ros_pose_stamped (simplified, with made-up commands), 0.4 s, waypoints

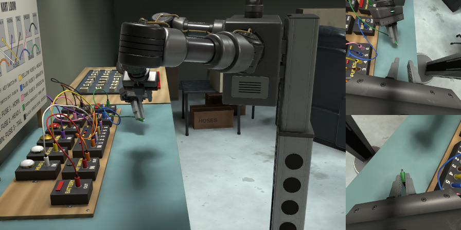R 458 49 70, -36 47 -80, 51 82 25, 11. L 397 171 181, 6 -64 -77, -100 -8 0, 23. Base. Camera 10 1455 536, 21 -93 -30, -98 -22 -1
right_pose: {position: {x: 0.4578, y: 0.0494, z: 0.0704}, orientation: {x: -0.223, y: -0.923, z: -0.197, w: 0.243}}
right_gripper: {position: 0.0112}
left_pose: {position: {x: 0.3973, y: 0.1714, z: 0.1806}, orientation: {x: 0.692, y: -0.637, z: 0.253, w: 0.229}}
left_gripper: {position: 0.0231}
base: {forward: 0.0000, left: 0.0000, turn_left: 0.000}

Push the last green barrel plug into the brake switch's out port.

right_pose: {position: {x: 0.4839, y: 0.0308, z: 0.0966}, orientation: {x: -0.143, y: -0.924, z: -0.345, w: 0.078}}
right_gripper: {position: 0.0000}
left_pose: {position: {x: 0.3976, y: 0.1713, z: 0.1801}, orientation: {x: 0.692, y: -0.637, z: 0.252, w: 0.229}}
